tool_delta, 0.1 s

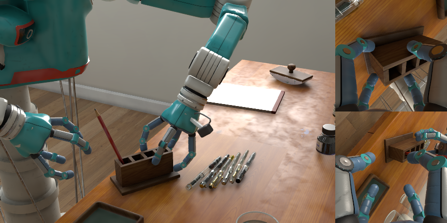R -196 456 755, 65 68 32, 75 -52 -42, 65, tips 0 -39 123, 39 0 123, 0 39 123, -39 0 123. L -26 512 831, -48 84 -24, -22 -38 -90, 65, tips 0 39 123, 40 0 123, 0 -40 123, -40 0 123. Camera 555, -1 44 90, 100 2 0

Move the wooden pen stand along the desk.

R500500500500500500501t500500500i500500500m500500500r500500500 L500499480501500500499t500500500i500500500m500500500r500500500
